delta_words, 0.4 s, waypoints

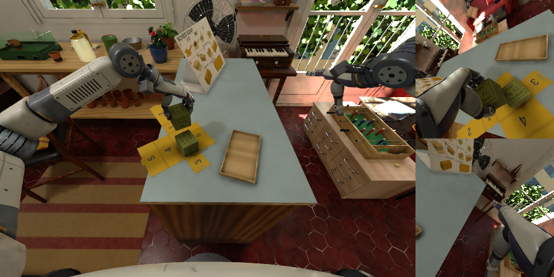R 363 301 439, 0 98 17, 0 -17 98, 96, tips -19 -24 108, 27 145 95, 4 153 102, -17 145 97, -39 125 83. L -100 357 431, 0 100 0, -89 0 -45, 57, tips 15 -9 124, 21 -81 125, 4 -81 125, -12 -81 122, -27 -81 109. Base. Head 0 49. Camera 1343, 0 75 66, 100 0 0

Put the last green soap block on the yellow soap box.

R near 1t500500500i501501499m500500500r500500500l500500499 L left 30 down 40 away 15 ccw 2 close 15t499480497i499511499m500507498r500501500l500501500 B500500500
